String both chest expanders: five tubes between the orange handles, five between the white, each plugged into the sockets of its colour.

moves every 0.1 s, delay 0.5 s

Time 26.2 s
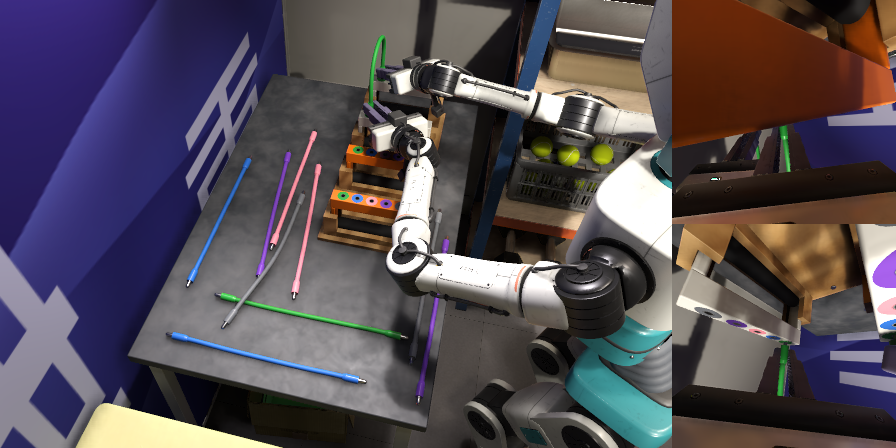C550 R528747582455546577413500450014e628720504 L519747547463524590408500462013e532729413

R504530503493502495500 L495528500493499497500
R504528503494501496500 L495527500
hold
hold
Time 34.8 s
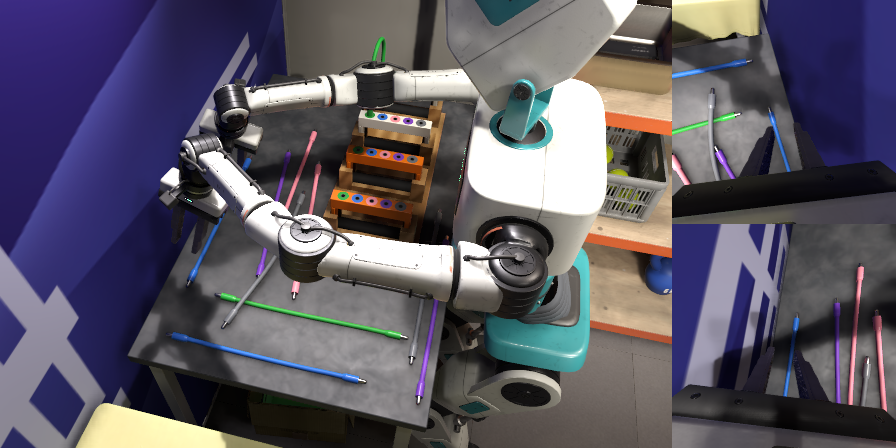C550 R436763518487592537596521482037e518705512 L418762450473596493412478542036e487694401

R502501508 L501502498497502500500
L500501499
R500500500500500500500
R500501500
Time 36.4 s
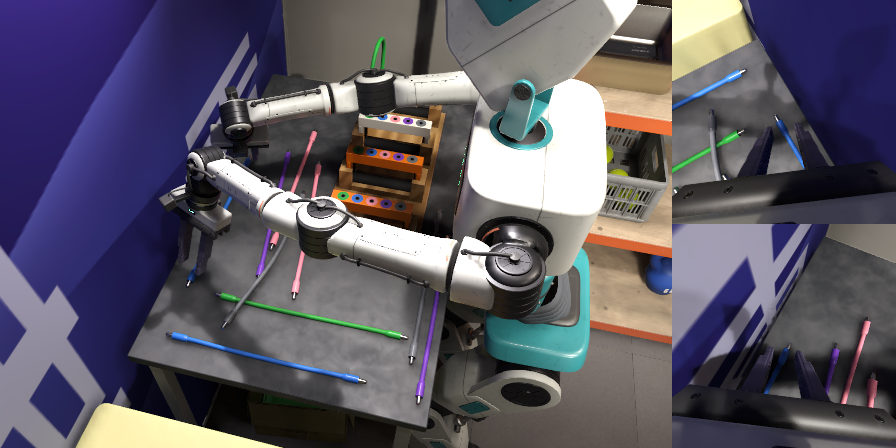C550 R440779532493588548600503509040e519711512 L419779447475594478420493560040e493703414

L500500500
R500501500500500500461
hold
hold
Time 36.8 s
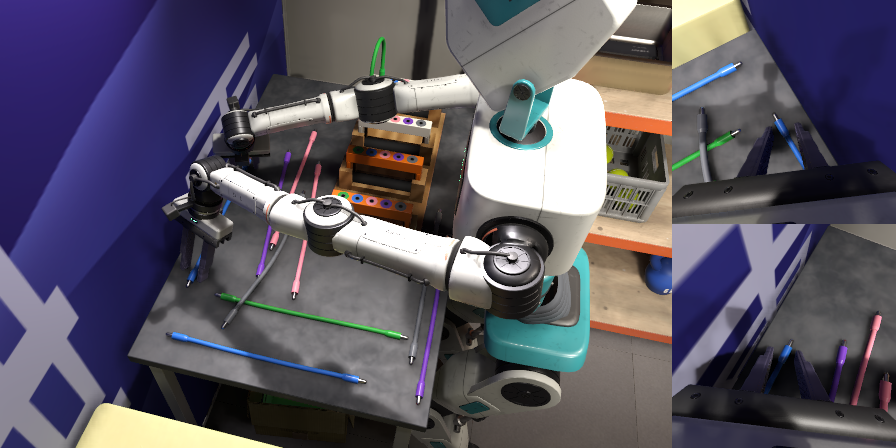C550 R440782532493588548600503509040e519712509 L419782447475594478420492560040e495705418

hold
hold
R499500500500500500500
R499500500
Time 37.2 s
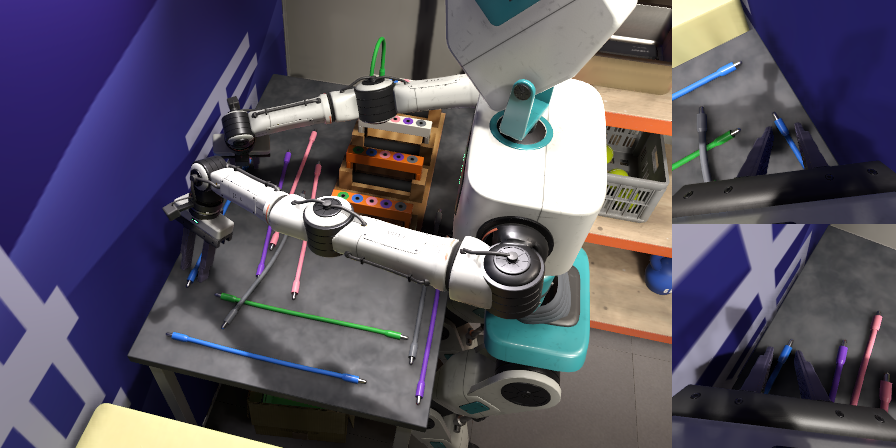C550 R440782532493588548600504509040e519712509 L419782447474594478420492560040e495705417

hold
hold
L500500500500500500460
hold
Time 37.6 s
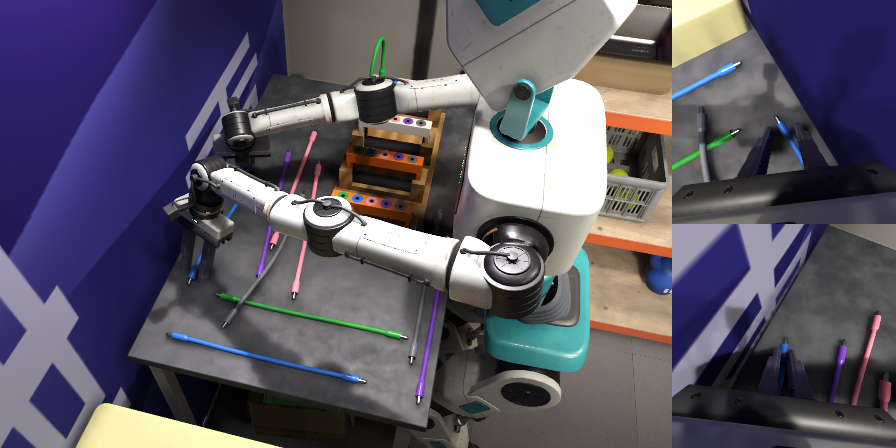C550 R441782532493588548600503509014e519712509 L419782447475594478420492560040e495705417

hold
hold
hold
hold
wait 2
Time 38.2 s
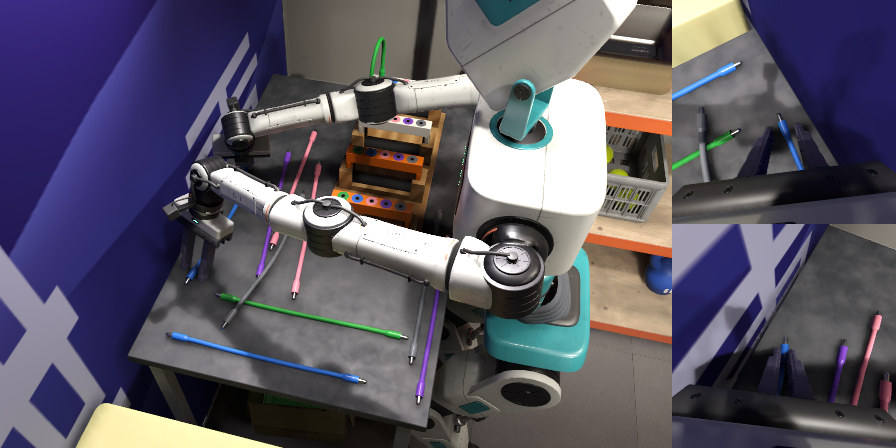C550 R440782532493588548600503509014e519712508 L419782447475594478420492560040e495705417

R500493499497503501500 L500494501503498499500
R500486496495507503500 L501486502506495499500
R500479492493510506500 L502479501509493499500
R499475488491512508500 L502477500511491499500e484482465
R497476486491513510500 L500479497512489500500
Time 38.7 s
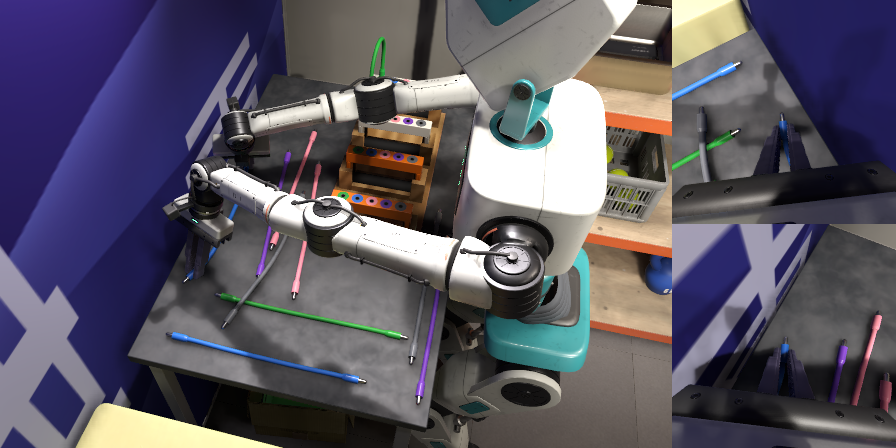C550 R440782532493588548600503509014e519712508 L419782447475594478420492560013e495705417

R495480482491514511500e502496514 L499483495512489501500
R493483481492513511500e502496511 L498486494512489501500
R492483481492513511500 L497487493512489502500
R492483481492513511500 L496487493512489503500
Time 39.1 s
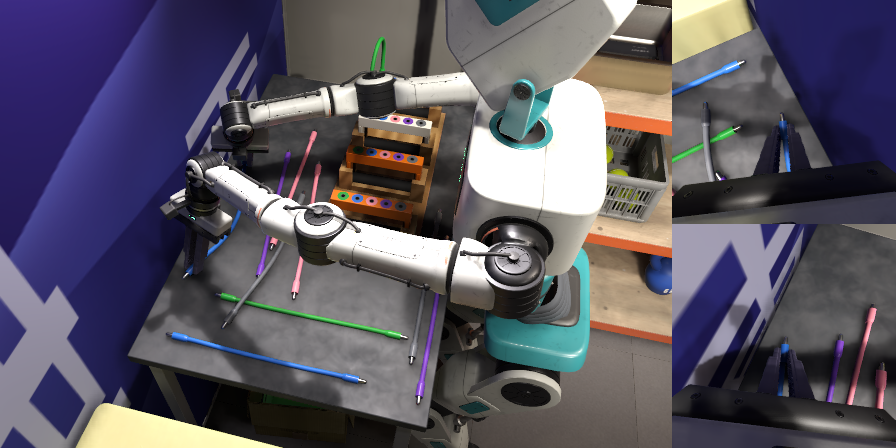C550 R440775530492591541599510497014e520710515 L419776448477596486416487552013e488700405

R491483481492513512500 L495487491512490503500
R490482481492513512500 L494487491512490503500
R490481482493513511500 L494488491512489503500
R490481481493513511500 L494489491512489503500
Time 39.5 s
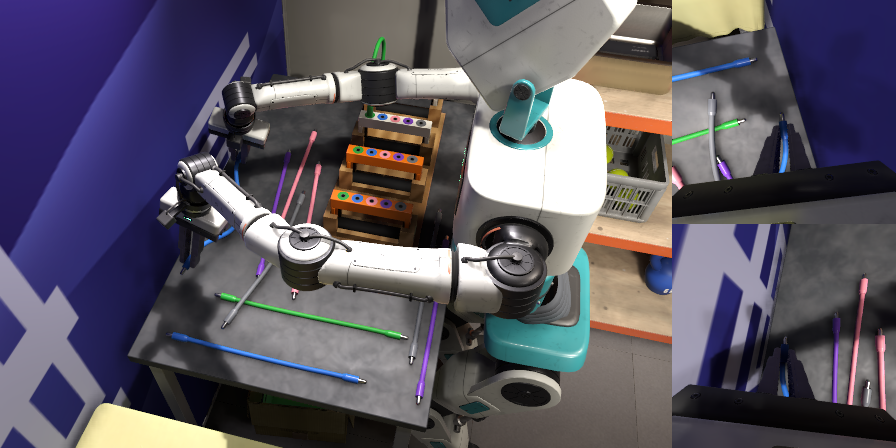C550 R437765521483594531592526472014e521709520 L418768445476597501408477532013e485696389

R490480479492513512500 L493488491512489504500
R491480479492513512500 L493487492512489504500
R492479478492513511500 L494487493512489504500
R493478477493514511500 L495488493512489504500
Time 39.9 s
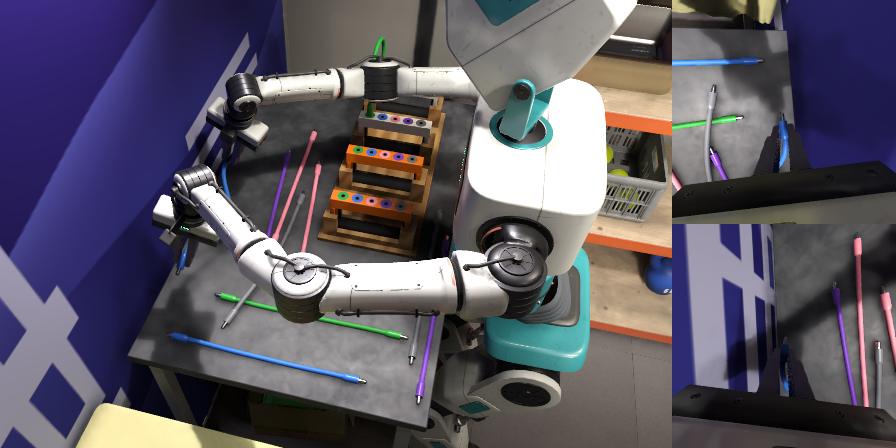C550 R433758513472593525579537451014e521709522 L416762441470594514406468511013e484696374

R494477476493514511500 L495487494512489503500
R495478476493513510500 L495486495512490503500e507499479
R497479477493512510500 L495487496511491504500
R499483481494510508500 L496489497509493503500
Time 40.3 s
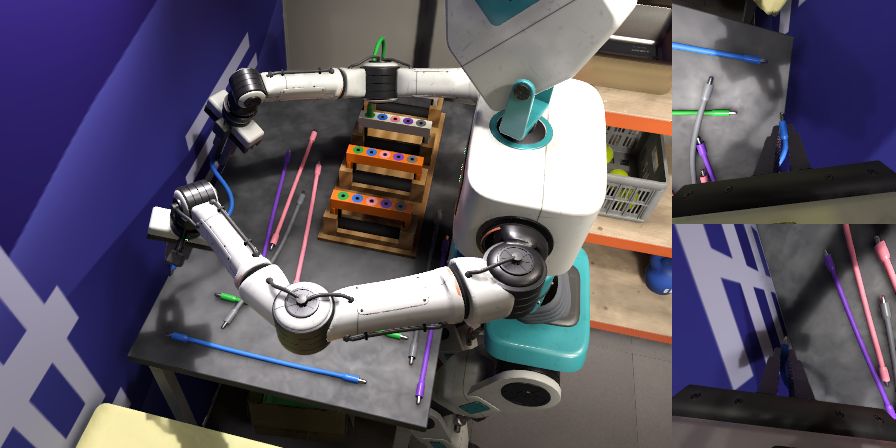C550 R429750505461590521563542435014e521710521 L413757438462589524407463492013e486696362

R499489487496507505500 L498493498506495502500
R499494494 L499496499503497501500
R500498498
R500500500500500500500
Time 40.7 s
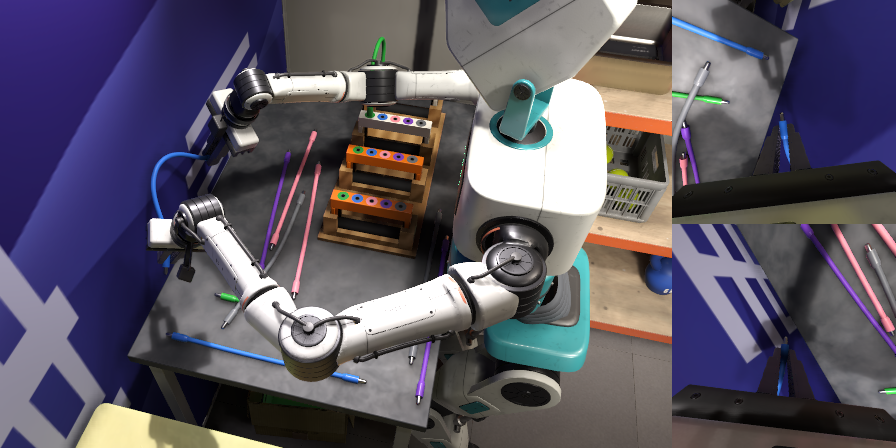C550 R427740495452585521541543419014e520709517 L411751436453582533413462470013e489696353

R500501500
B499500499
B494500493
B485500481
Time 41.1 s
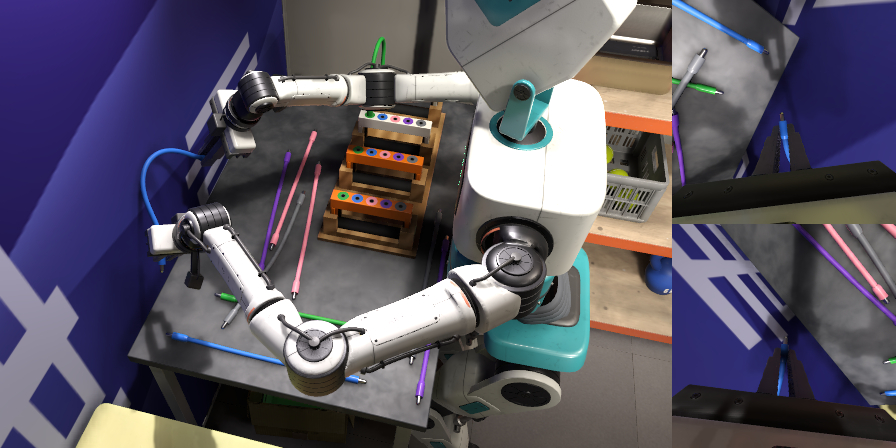C550 R427736490448583521531541414014e519709514 L410748435449578536416462461013e490697351

R502499501 L501499501 B473501467
B463502455
R502499501 L501498501 B455502444
L501499501 B449503436
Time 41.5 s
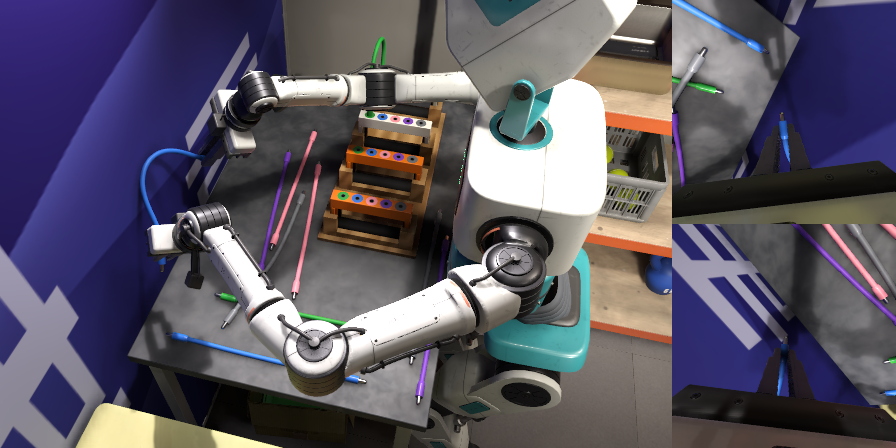C550 R428736491448583522530541414014e521709515 L411749436449578536415462462013e490697351

R501499501 B444503430
L501499500 B441504427
B440504426
R500500500500501500500 B442504428
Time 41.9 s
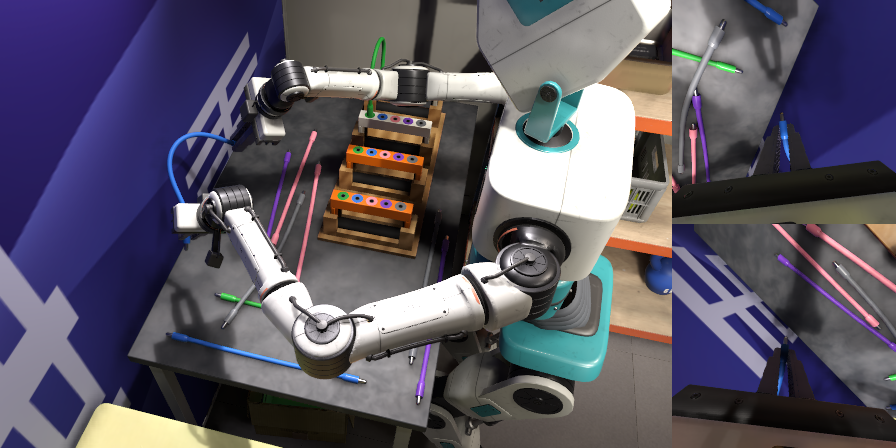C550 R451736507451583528519541411014e546709519 L427749454454578542411462474013e494697360

B447504433
B453503440
R498500499 B460502450
B469501461
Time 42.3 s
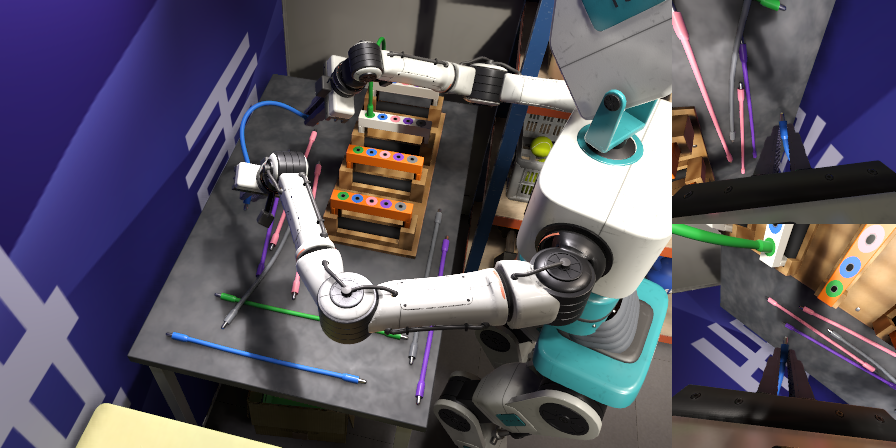C550 R494736526458583538499541409014e589709517 L459749481464578551408462494013e504697374

L499501499 B479501474
R498502500 L498501499 B490500487
R497502499 L497501499
hold
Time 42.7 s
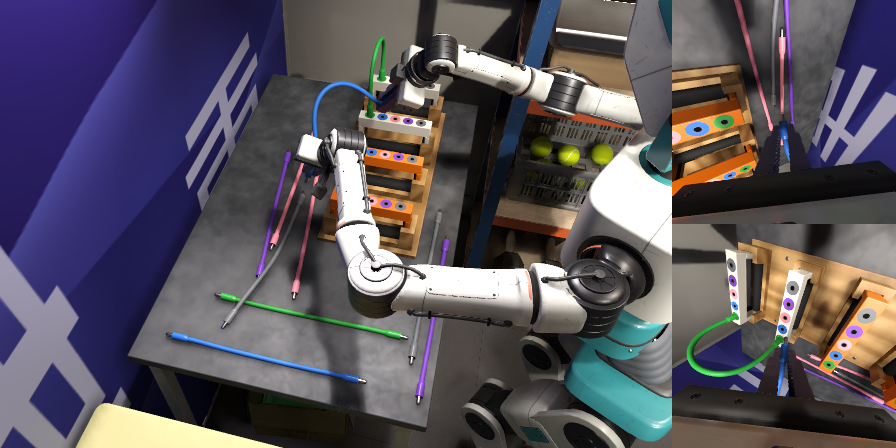C550 R532736535466583545481541411014e624709508 L490748497474578557408462511013e514697384

R500500500
R501499500
hold
R500500501500499500500
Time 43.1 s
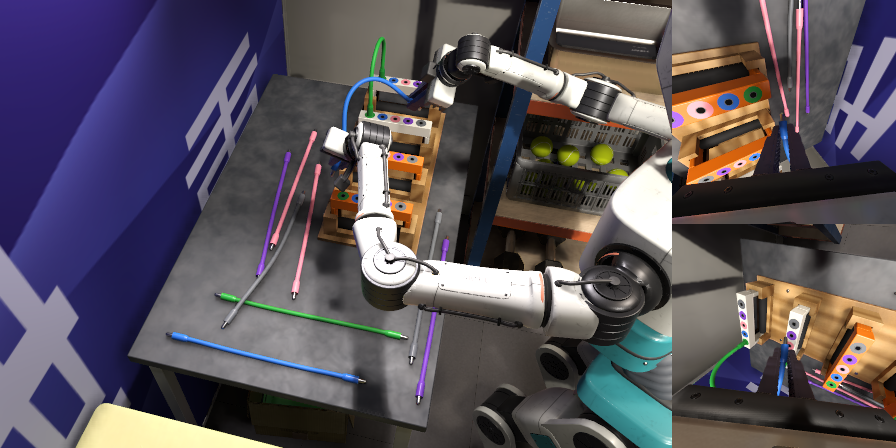C550 R542736536469583547477541412014e633709504 L498748500477578558409462515013e517697385

hold
hold
R500500499
R500500500
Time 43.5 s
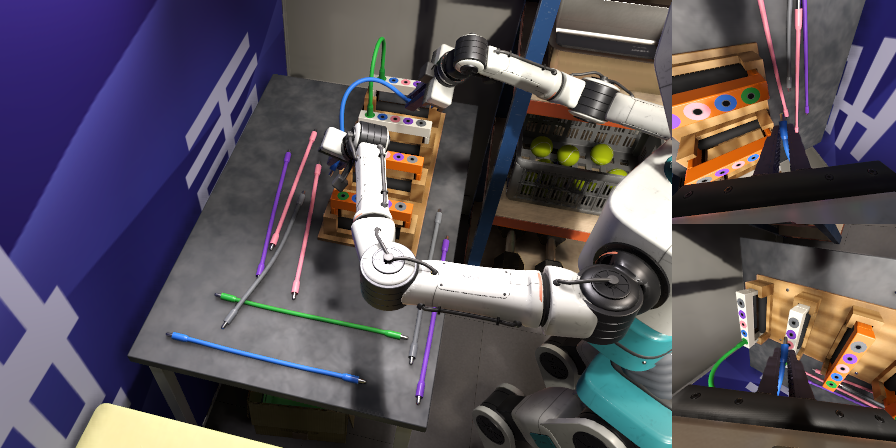C550 R542736536469583547477541412014e632709504 L497749500477578558409462515013e517697385

R499498504500502502500 L502497503502499499500
R497495508500505505500 L506493508505497499500
R495492513501509508500 L510488514508495498500
R494490517502512511500 L514484519511493496500
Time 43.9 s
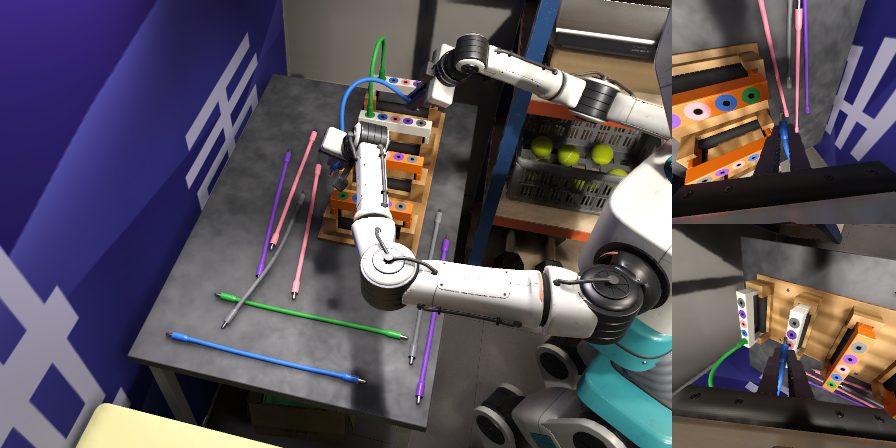C550 R542736536468583547477541412014e633709505 L497749500477578558409462515013e517697385

R493490519501513513500 L516482523513493495500
R494492521501513514500 L518483525514493495500
R494494523502513514500 L519486528514493495500
R495497524502513514500 L520490530513493495500
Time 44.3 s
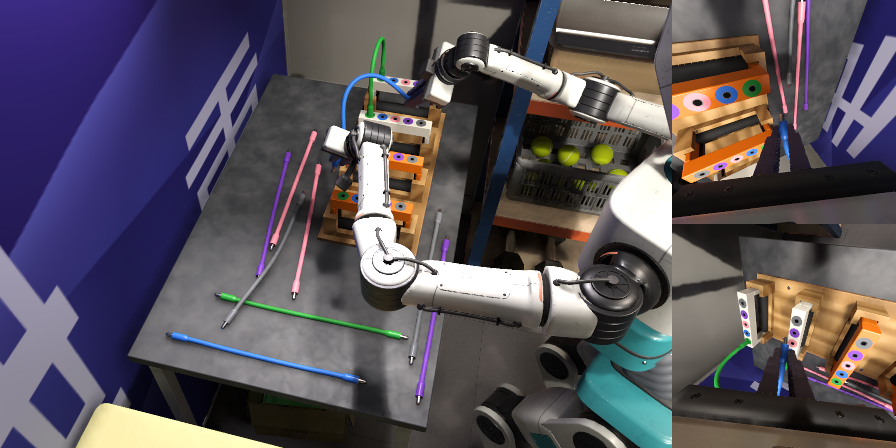C550 R541734539467580549468540414014e633709505 L500745503476574562408463509013e517697386

R495502526501513514500 L520494532514493495500
R496507530501512514500 L520498533514493495500e510517522
R495510533502511515500 L521501535514493494500e513519525
R496512536502511516500 L522503535515494493500
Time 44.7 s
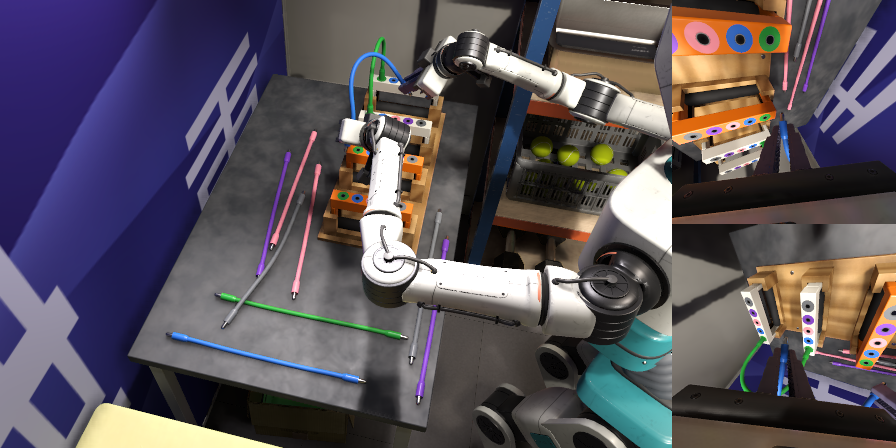C550 R538730550462571559442531425014e633711505 L509738515474561574405472490013e518700389

R497514538502509516500 L521505534515494493500
R498513538503508515500 L519505532514494494500
R501511532502506513500 L516504526512495495500
R502507523502504510500 L511503517508496497500
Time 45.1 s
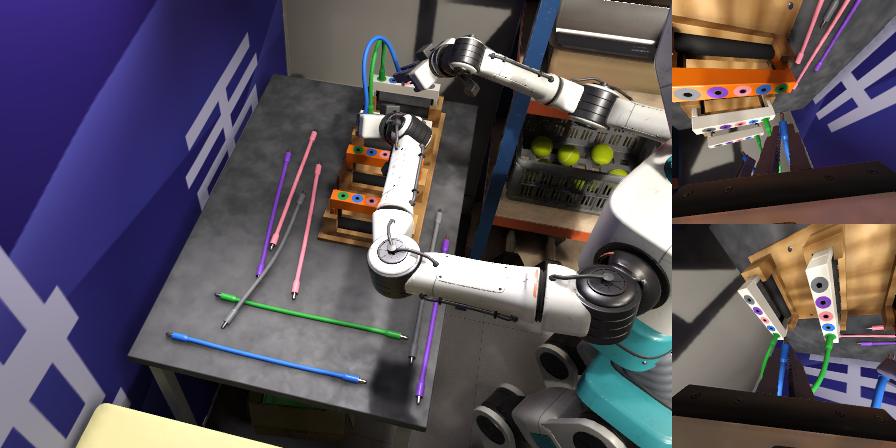C550 R536733561459562567425520436014e634714504 L517737528470550582405482477013e523708399

R502504513501502505500 L506502509505498498500
R501501505
hold
hold
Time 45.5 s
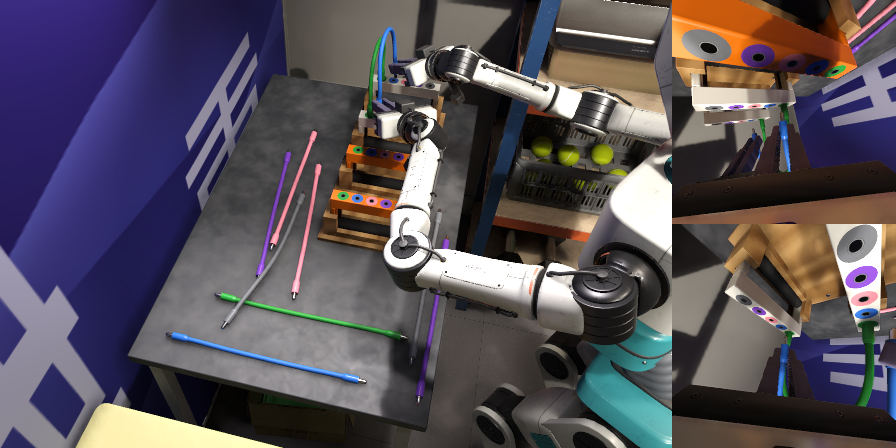C550 R535738577455551574416503447014e636718504 L525739542468536588406497466013e532720409

hold
hold
hold
hold
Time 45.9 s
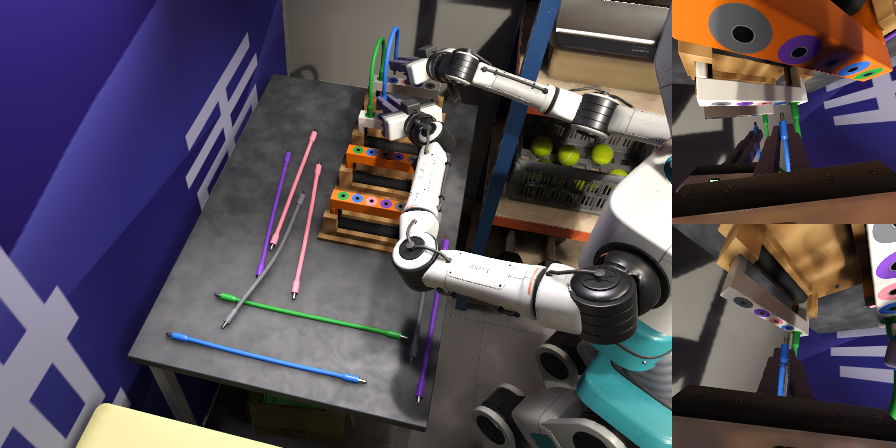C550 R536739580454548575415500448014e636719504 L527740544467532589406500465013e534723411

hold
hold
R499502500 L500502500
R499505500 L500504500
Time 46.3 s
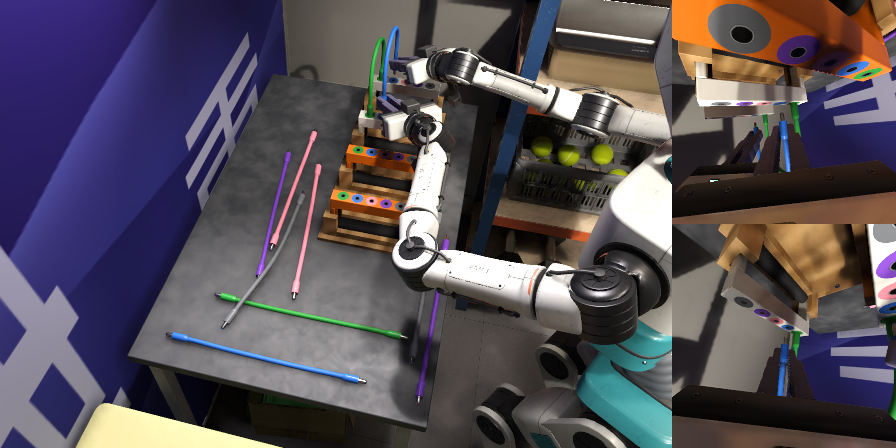C550 R536739580455548575415500448014e636719504 L527740544467532589406500465013e534723411

R500508499 L501508500
R500510499 L501510501
R500510500 L501510501e501502501
R500509500 L500508500
R500508500 L499507499
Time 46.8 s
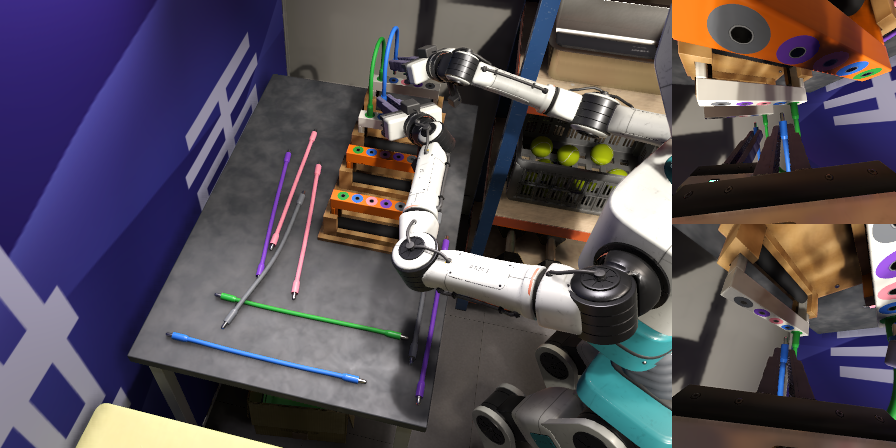C550 R536740580455548575415500448014e636719504 L526740544467532589406500465013e535723411

R500508500 L499508499
R501513501499501500500 L498513500498499500500
R502519502497501498500 L497520500497499499500
R503525503496501497500 L496526499496499498500
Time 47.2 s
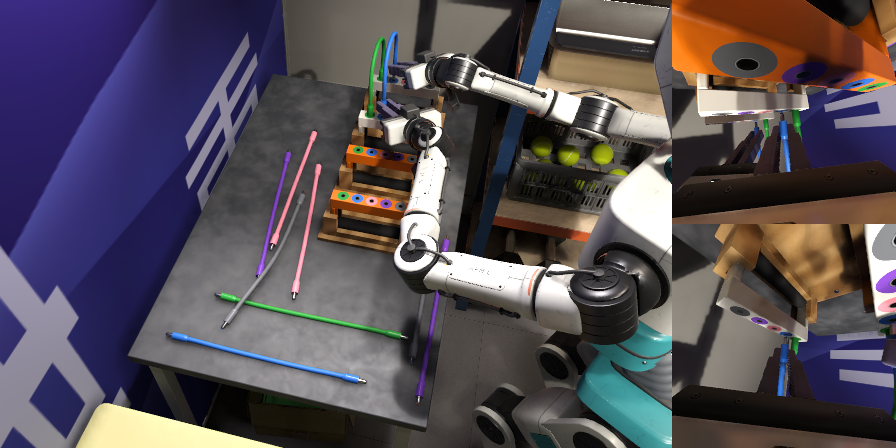C550 R536744580455548575415500448014e636721503 L527744544467532589406500465013e535724411

R504527503496502497500 L494530499495499497500
R505534504494502496500 L493534499493498497500
R506539505493502495500 L492539499492498497500
R506539505 L492540499
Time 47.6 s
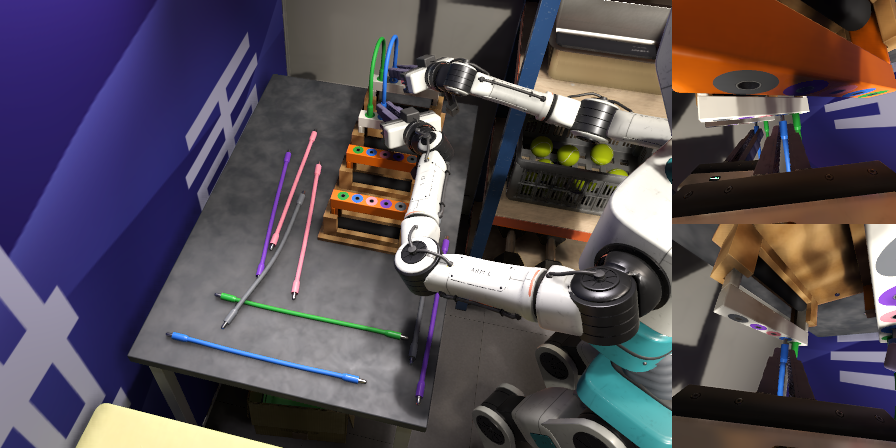C550 R536746580454547576414500448014e636721502 L527746544466531589407500464013e536726411

hold
R505530504494502495500 L494534498
R504526504495501496500 L494529499492498498500
L494528499
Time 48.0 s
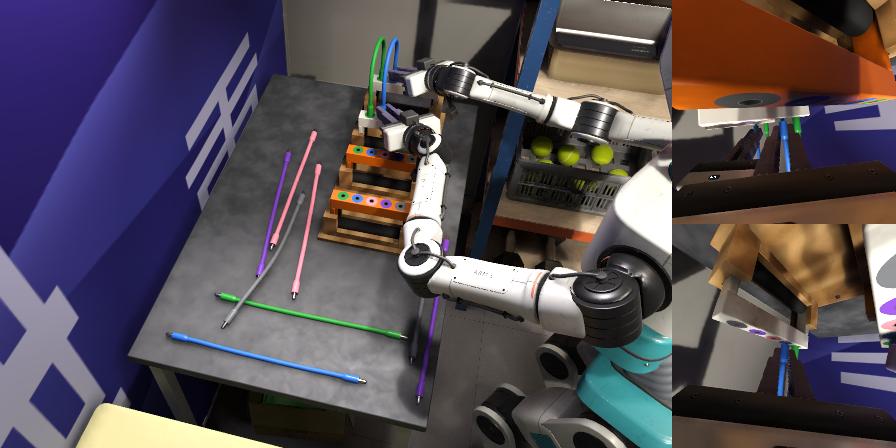C550 R536748580455547576414499449014e635721501 L527747544466531589407501464013e537727411

R504525504 L494527499
Re499496501
hold
hold
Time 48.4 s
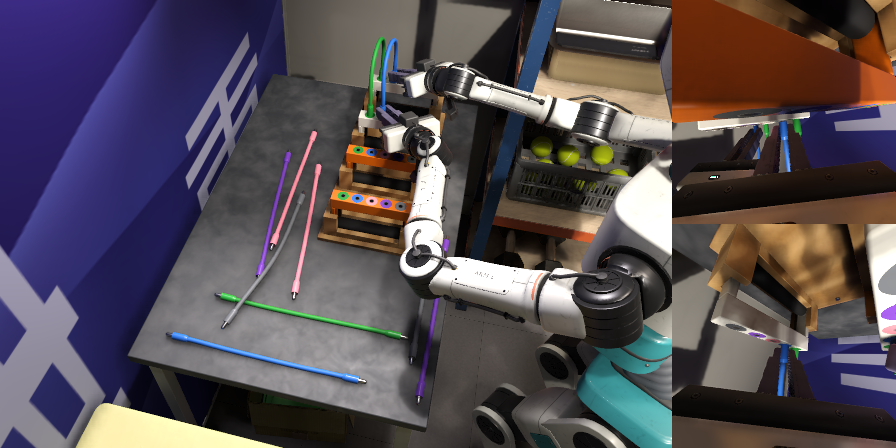C550 R536748580455547576414500449014e635722502 L527748544466531589407501464013e537728411

hold
R503519503496501497500 L496519499495499498500
R502512501497501498500 L497513499496499499500
R500506500498500498500 L499506500497499499500
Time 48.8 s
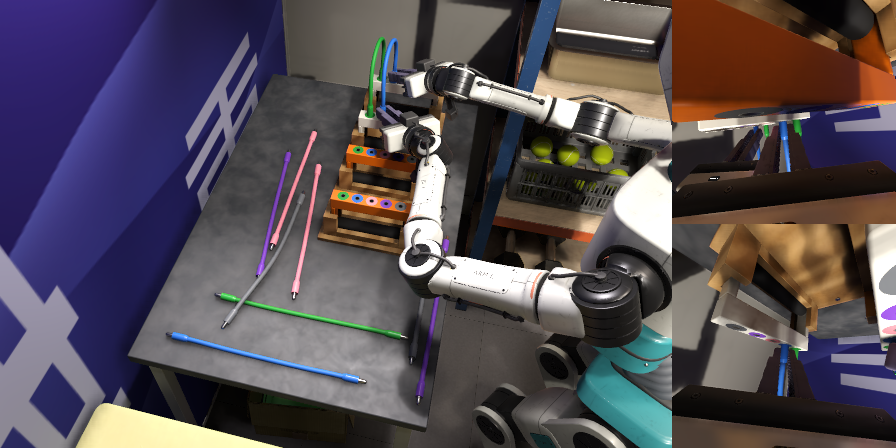C550 R536748580455547576414500449014e636721502 L527748544466531589407500464013e537727411

R499500500499500499515 L500501500498500500510e497495500
R499499499 L500500500499500500500e497494500
L500499500e499496501
hold
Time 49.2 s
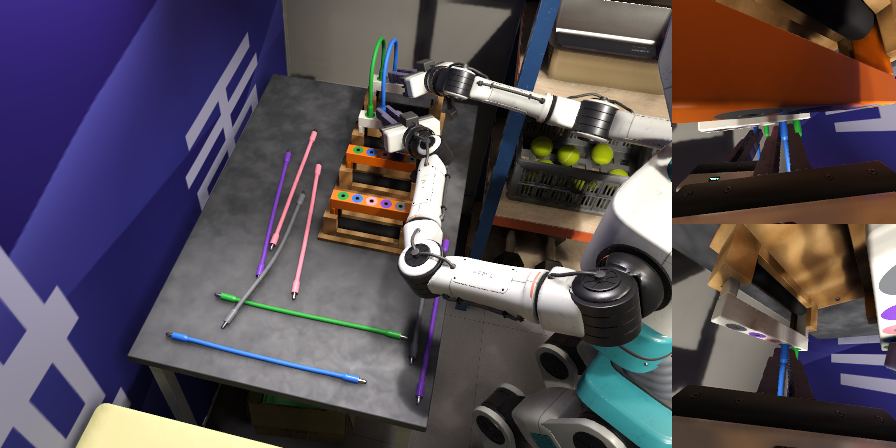C550 R536748580455547576414500449014e636722503 L527748544466531589407500464013e537727411

hold
hold
R501500499 L501501498
R505499494 L503500492
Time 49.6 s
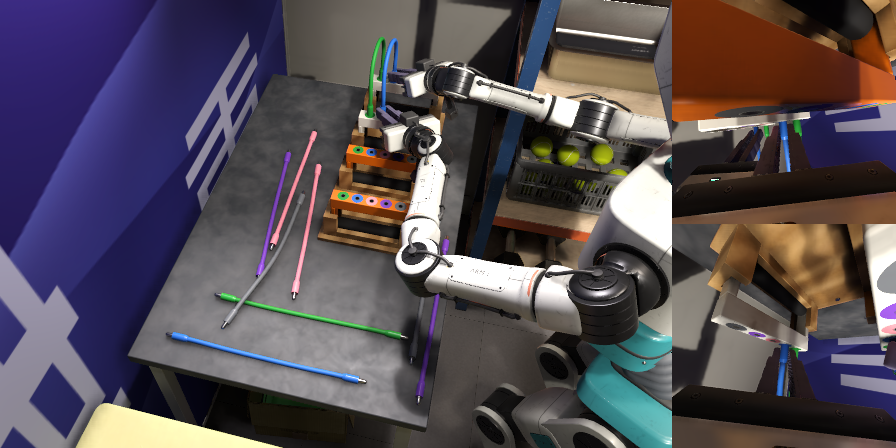C550 R536748580455548575414500449029e636721503 L527748544466532588407500464013e536726410

R510497486 L506497484
R514494475499500498500 L509494475499501500500
R516492467499500496500 L510493468497502500500
R510490459499497491500 L507493463494504500500e478486471
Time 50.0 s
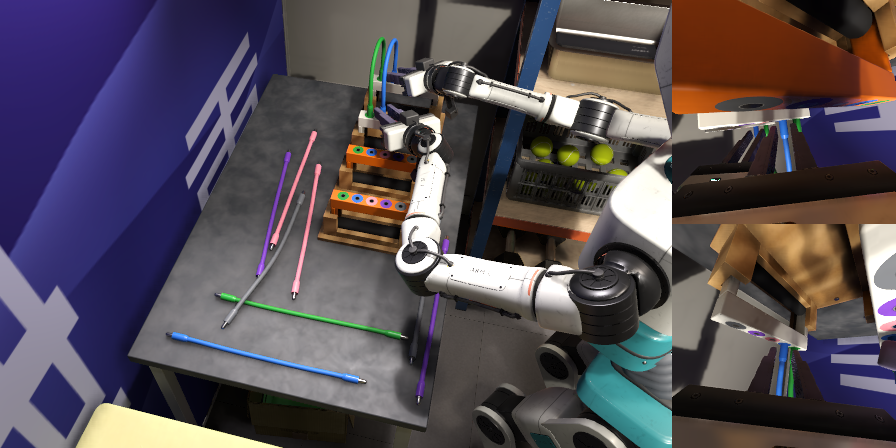C550 R536748580455548575414500449029e636721503 L527748544466532588407500464023e536726410

R503490456499495486508 L503494463491507500513e476477471
R498491459500492484500 L499497466489508501500
R496494464500489484500 L498499471489507501500
R495495472501487485500 L498499476489507501500
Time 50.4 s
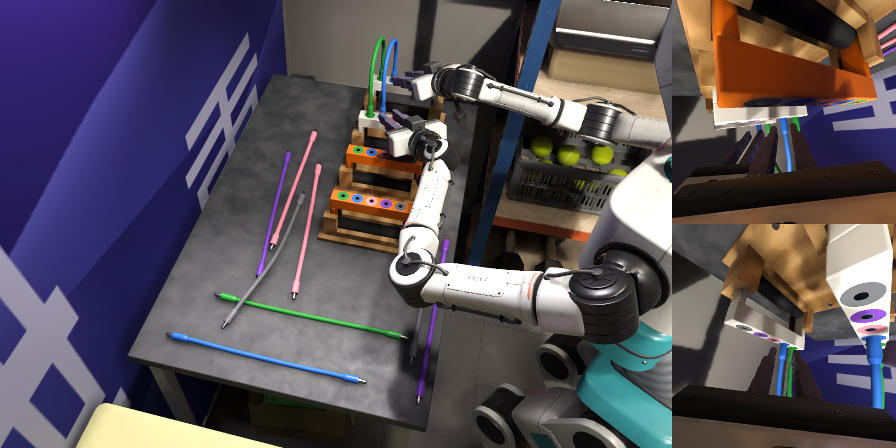C550 R542745568457551574415503448029e643727505 L531745532468535588406499466023e531727402

R493496476501486487500 L498499479489506501500
R493498480502486487500 L498500481489506501500
R493498482502486488500 L499500483489506501500
R494499483502485488500 L500501485489505501500
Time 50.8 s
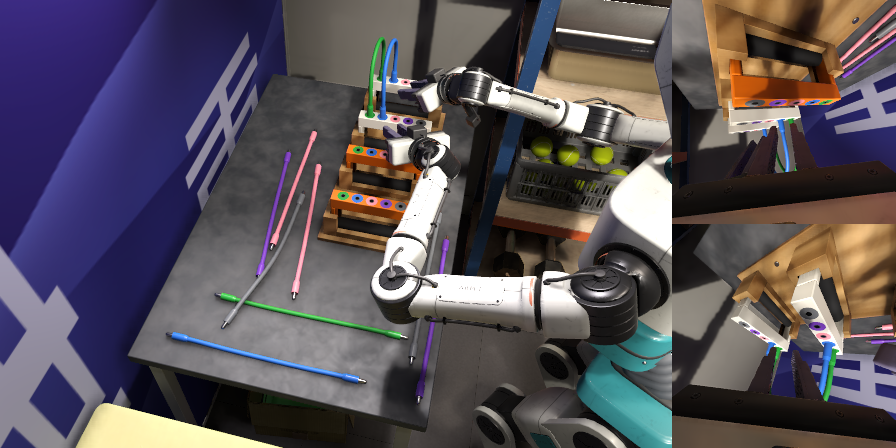C550 R541741553459559570423520439029e640725504 L530744519475546585403494476036e522717391

R495499484503485488500 L501501486489505501500
R496500486503485488500 L502500486489505501500
R496500487502486488500 L502499487489504501500
R498500487502486488500e497487503 L502499487488504501500
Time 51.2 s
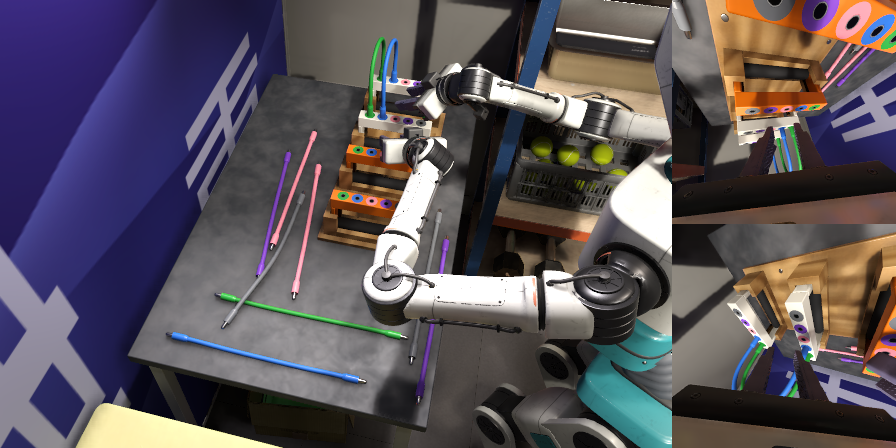C550 R539740543458566562443535425037e638721504 L530743510482559579402489486036e519708386

R499500487502485488500 L503499487488504501500
R500500488502486488500 L502498488489504501500
R500499488502487489500 L502498489489504500500
R500499491502490491500 L502498491491503500500
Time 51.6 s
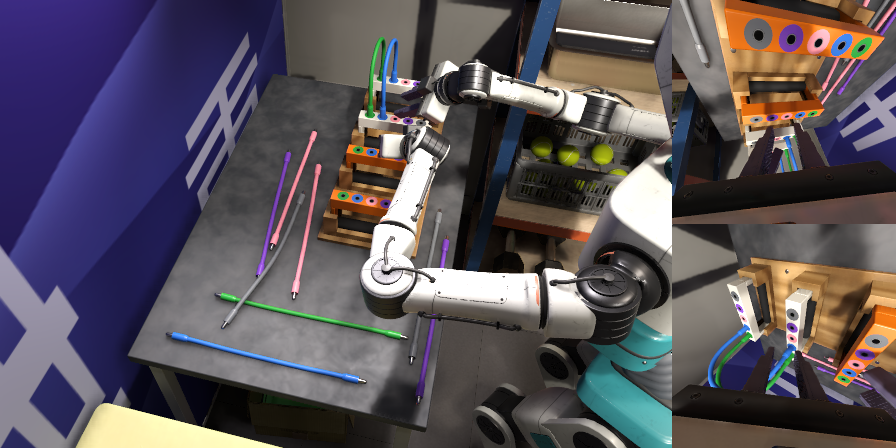C550 R536740536457572555472547416037e636717505 L531743504486572568401485496036e518702386

R501500495501493494500 L502498494494502500500
R501501497 L501499497
R500500499500499499500 L500500499
hold
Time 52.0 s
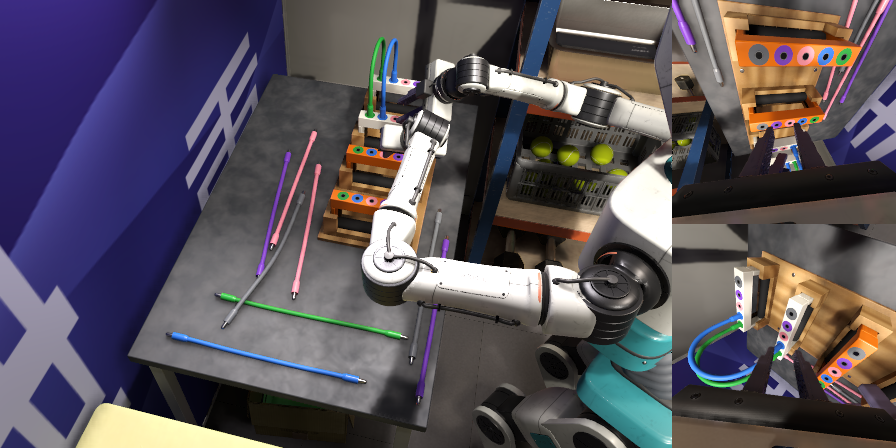C550 R536739531459577549496552415037e635712505 L531742499489581557401484504036e518697389

R500500500
hold
hold
B503500504
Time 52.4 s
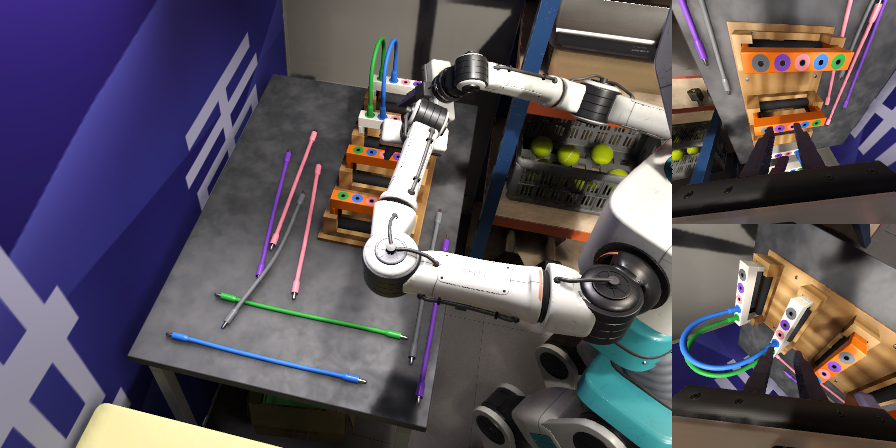C550 R537739530460579547505553415037e634711505 L532742497490584553401484507036e518696390

B512500515
B525501531
R498502500 L497502500 B537502546
R497502500 B546502558
B552503566
R499500499 L500500500 B554503569
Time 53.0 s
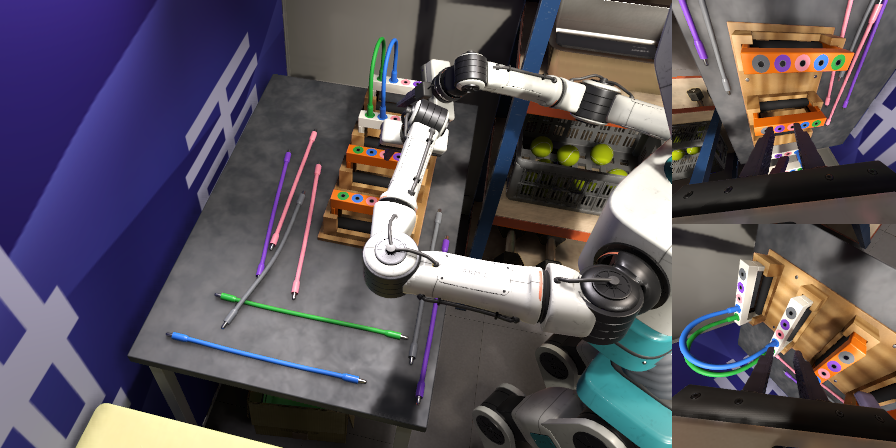C550 R535739529460579547505553415037e631711506 L531742497490584553401484506036e517696389

R499500499 B553503568
L500500499 B549503563
B542503553
B531502540
